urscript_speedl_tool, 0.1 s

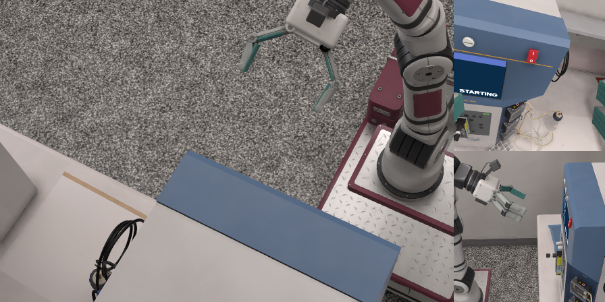R -9 958 591, -52 48 -70, -85 -23 47, 120. Camera 2576, -8 89 45, 100 9 0

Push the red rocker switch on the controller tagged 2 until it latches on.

halt
